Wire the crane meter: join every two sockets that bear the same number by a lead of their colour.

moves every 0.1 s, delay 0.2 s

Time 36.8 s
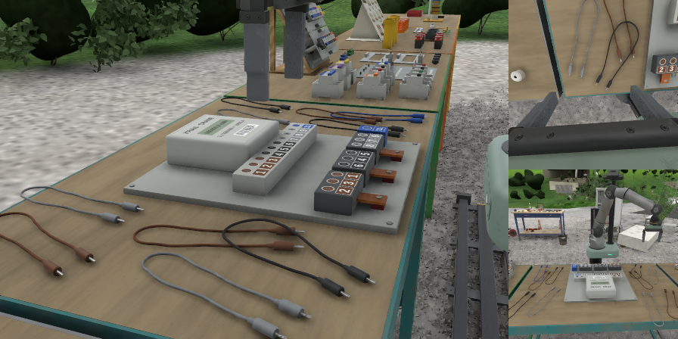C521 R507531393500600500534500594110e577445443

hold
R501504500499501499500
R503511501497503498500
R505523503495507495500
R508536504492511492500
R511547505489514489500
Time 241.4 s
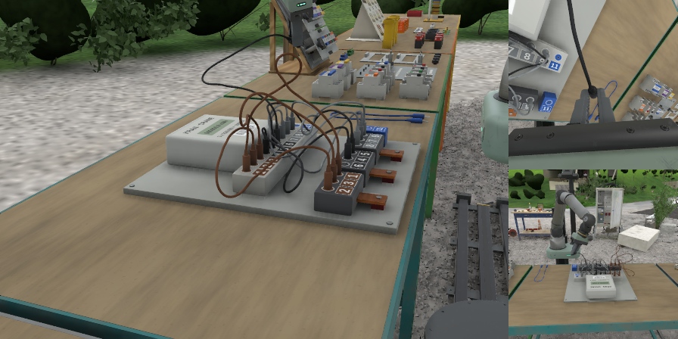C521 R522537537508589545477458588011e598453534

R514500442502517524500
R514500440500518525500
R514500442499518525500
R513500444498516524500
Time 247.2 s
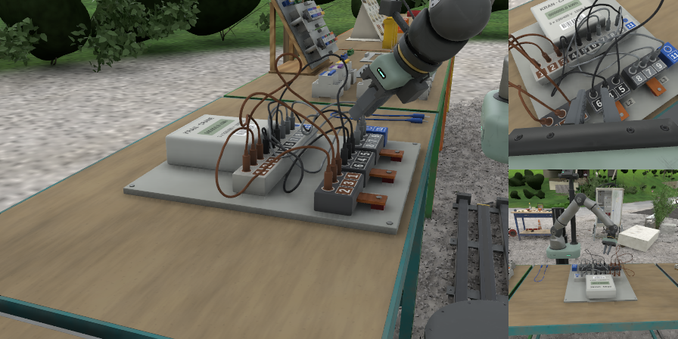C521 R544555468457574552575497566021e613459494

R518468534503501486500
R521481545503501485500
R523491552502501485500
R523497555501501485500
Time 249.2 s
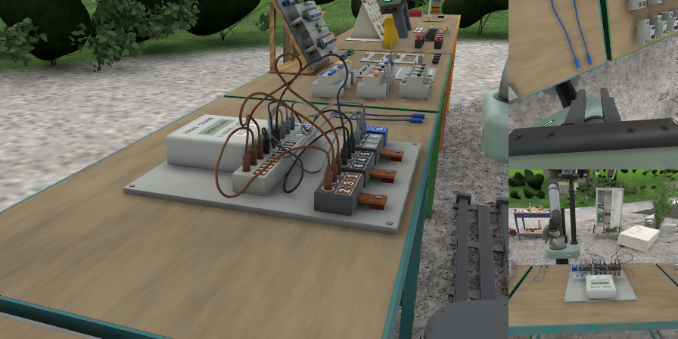C521 R588537575537589528540458581021e641435544

R514532530486498495500
R511543518486498496500
R507550509486497498500
R505552502486498500500
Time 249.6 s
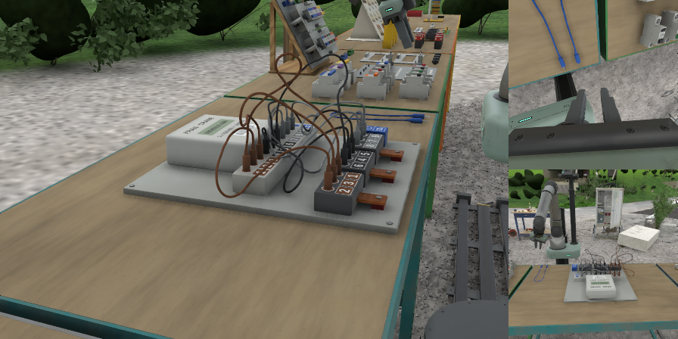C521 R595549591544589510534473590021e631437549

R503551498487498501500
R502548496488498501500
R501539497491499501500e470521518
R501526498494499501500
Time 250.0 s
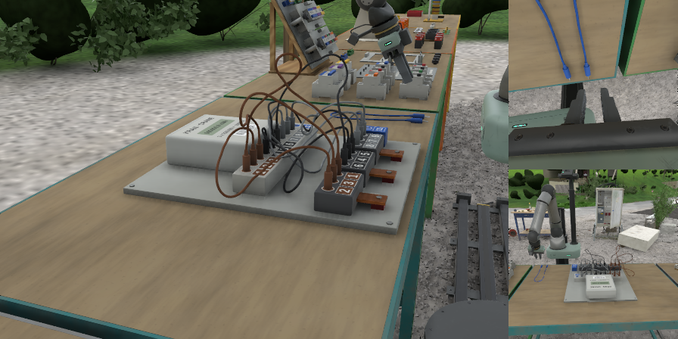C521 R597571592546589493531492595021e611445557

R500514498496499501500
hold
hold
hold
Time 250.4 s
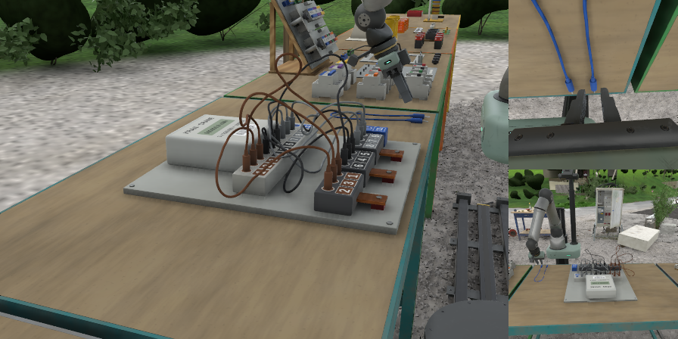C521 R598582591545588485530501596021e602452563

hold
R503503499499501497500
R507508498498501494500
R511513497497500491500
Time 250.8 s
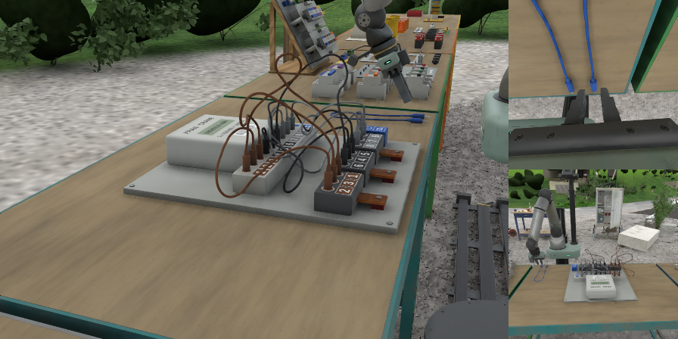C521 R598582591545588485530501596021e602452564

R514516495497500489500
R511516496498500490500
R507513498498500493500
R503509499
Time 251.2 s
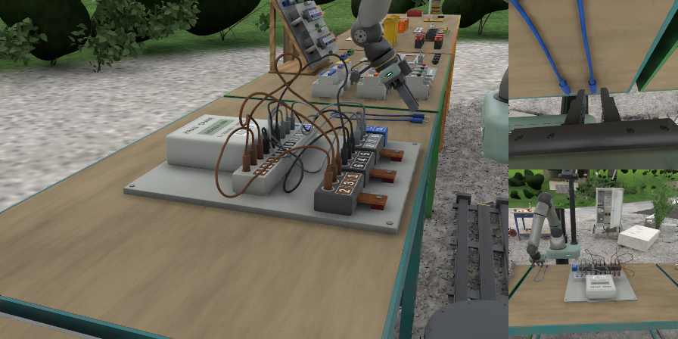C521 R603588589558580482530500595021e594459566

R501506500
hold
R500501500500500500478
hold
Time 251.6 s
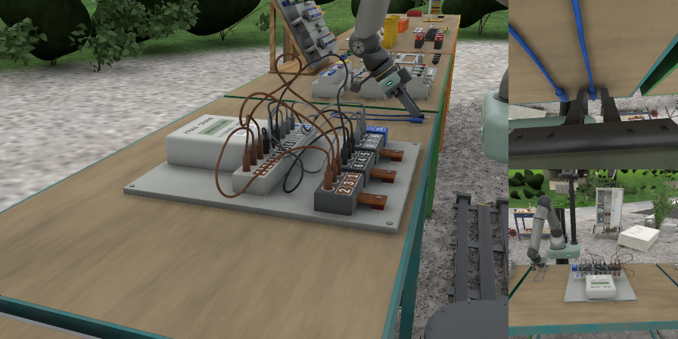C521 R604591589561577481530500595021e589464568

hold
hold
R500499500
R500495500
R500490500499499500500
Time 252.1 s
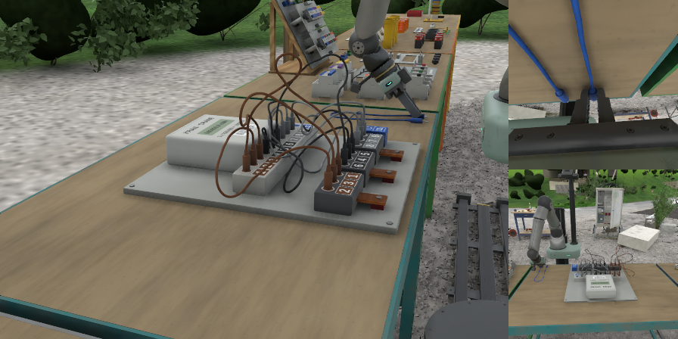C521 R604591589561577481530500595011e589464568

R500480499496496501500
R500469499492492503500
R500455499486487505500
R500445499481483506500
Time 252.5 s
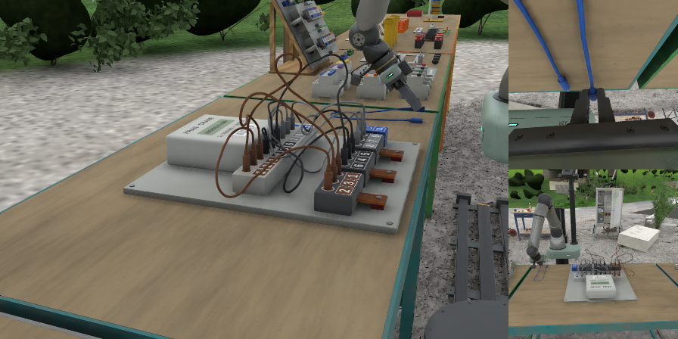C521 R604585589561577480526504596011e592461567

R500441500479481507500
R499441498478480507500
R494443495477479508500
R487446492477478509500
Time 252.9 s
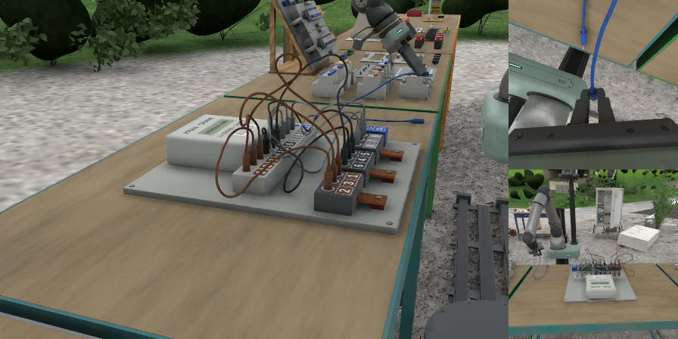C521 R604560588559576474499533594011e610448565

R477457486477479510500
R467470479477480510500
R456483474477480511500
R449492469477479512500
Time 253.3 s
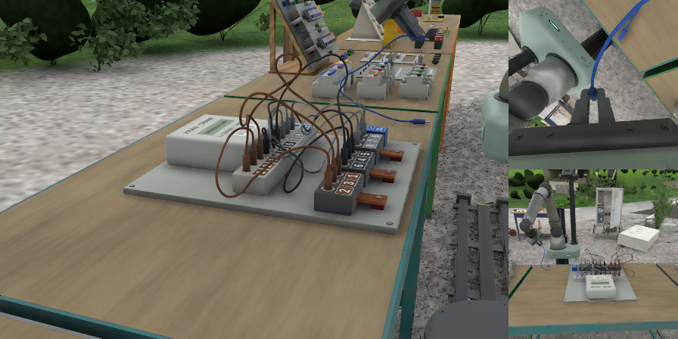C521 R597539583558574467464560572011e622442561

R447497468478480513500
R448500468479481513500
R447500467478481514500
R444501466477480515500e468519505
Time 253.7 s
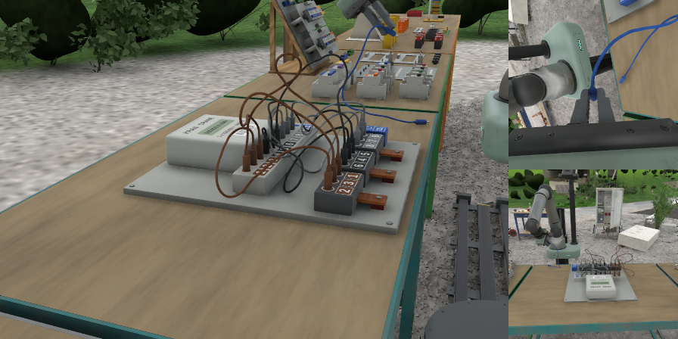C521 R575536569557572460436569533011e614445562

R443501466477480516500
R443501465478481516500
R446501467479482516500
R449504469480482516500
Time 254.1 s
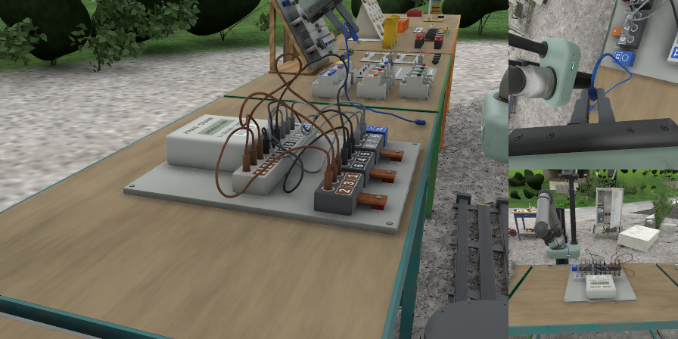C521 R551536554555569453419557487011e600454564

R452512471480483517500
R457522474480483517500
R468534480483485515500
R479545487487489512500
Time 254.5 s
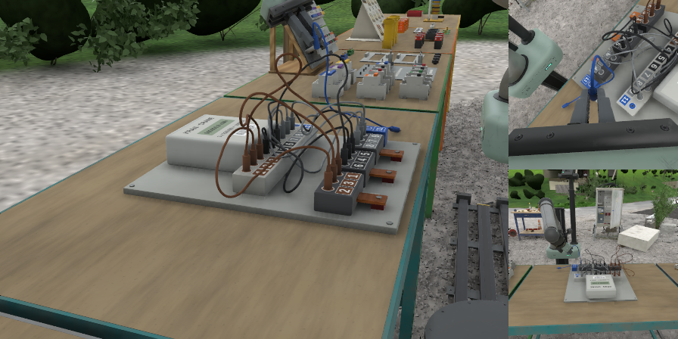C521 R530539540553566447417526450011e585467567

R489553494491493508500
R495556498494496506500e485527504
R499547499497498504500
R500534499
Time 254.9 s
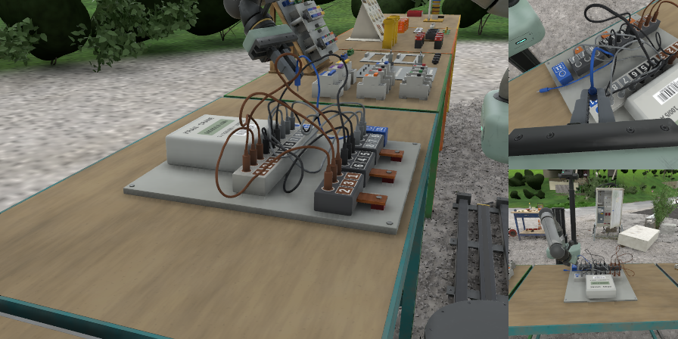C521 R522559535552564443424503435011e575483569

R500522501500500500500
R500512501
R500505500
R500501500
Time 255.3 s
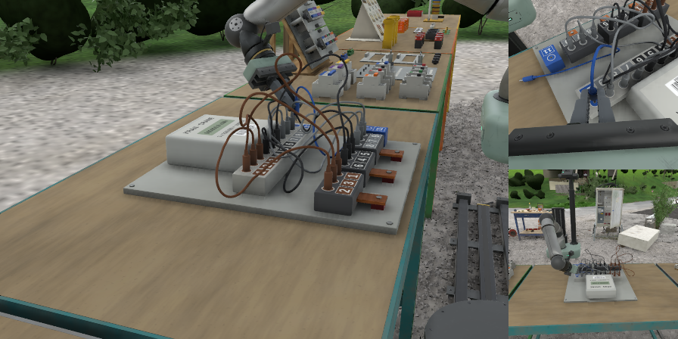C521 R522572535551564442425501434011e571490570

hold
hold
hold
R500501499499500501500
R500503499499500502500
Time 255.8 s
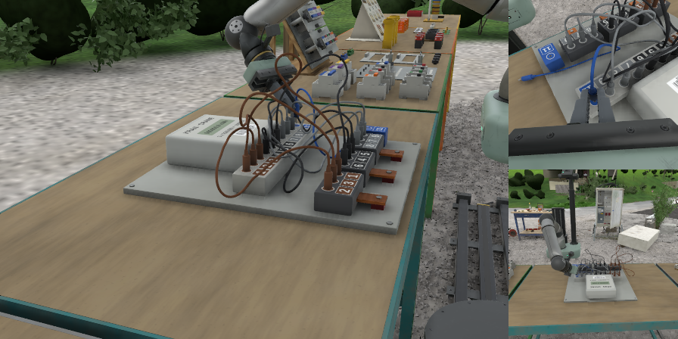C521 R522573535551564443425501434011e570491570

R500505500
R500507500
R500509500
R500510500
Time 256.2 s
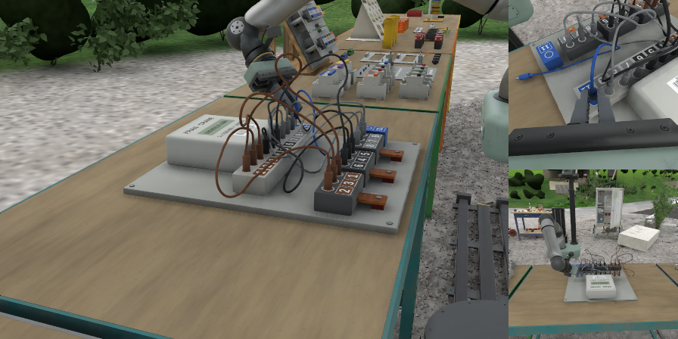C521 R522574535550564442425499434011e571491571

R500512500
R500513500
R500512500
hold
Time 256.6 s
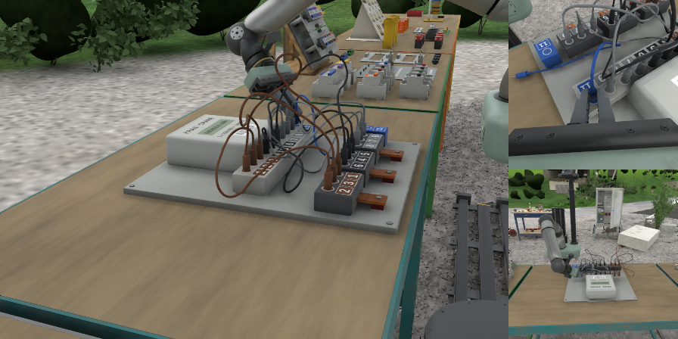C521 R522577535551563441425498434011e570493571

R500504500
R500500500
hold
hold
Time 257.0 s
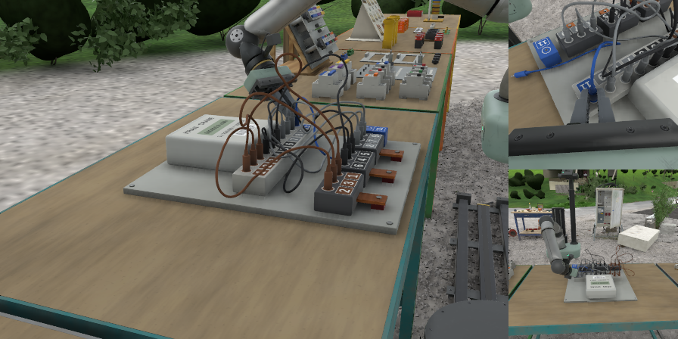C521 R522578535551563441425499434011e569494571

R500500500500500500510
hold
hold
hold
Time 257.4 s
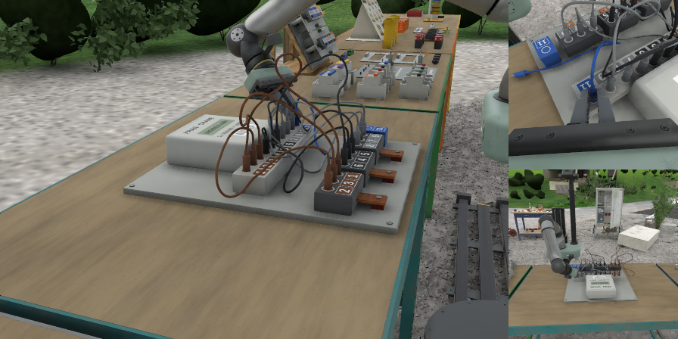C521 R522578535550564442425499434017e570493571

R500499500
R498497502
R496493504
R494485507
R493474509501500500500
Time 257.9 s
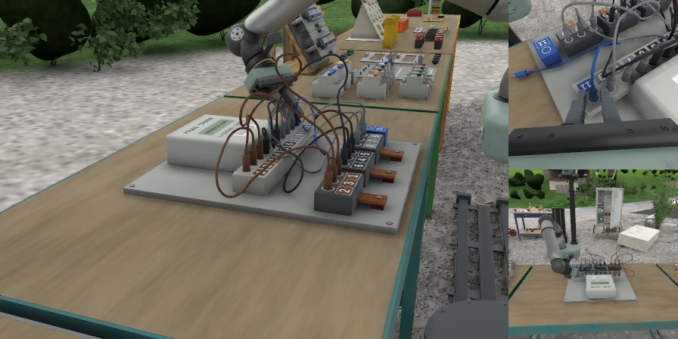C521 R522577535550564442425499434021e570493571

R494463508502501499500
R494455507503502499500
R496452507506503498500
R499452506511506496500
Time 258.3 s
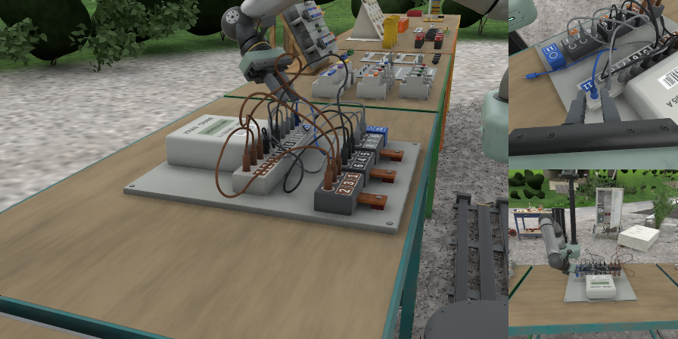C521 R519569538550565442425500434021e571490571

R507456504518510494500
R517462503524515492500
R530472502529519492500e534448471
R541483500533522493500
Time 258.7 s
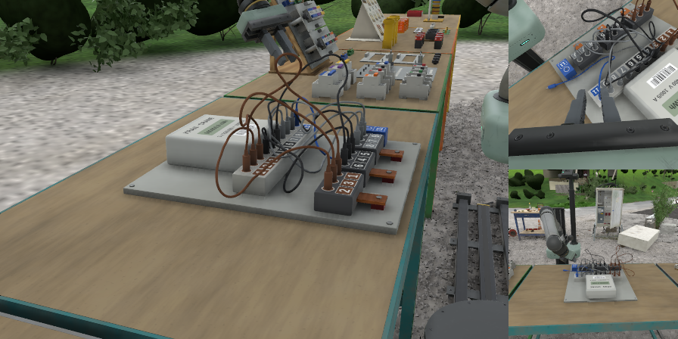C521 R519545541548572450419515443021e577478567

R548493498534524495500
R551500498533526498500
R552504498532527500500
R550508498531527502500
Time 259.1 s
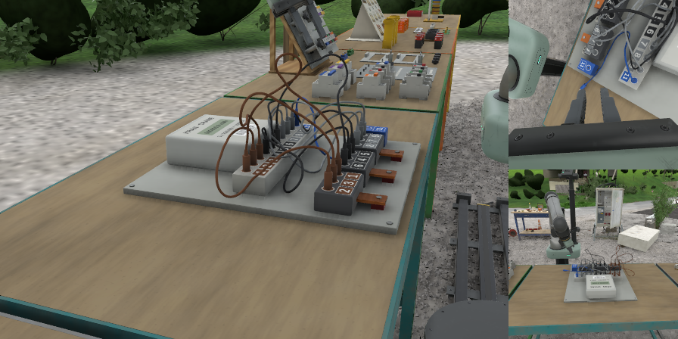C521 R533537541543585470410539480021e595455554

R541518499530527505500
R533527500527526506500
R521535501522522506500
R511541502517517506500
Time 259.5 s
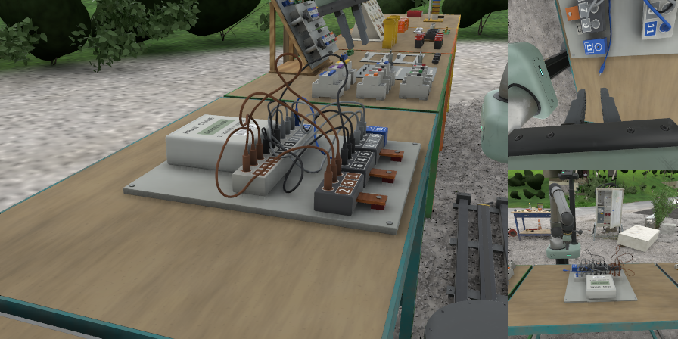C521 R557541541532595501414528543021e617442543

R505548502512512505500
R503551503508508504500
R501548502504505502500
R501542501502503501500
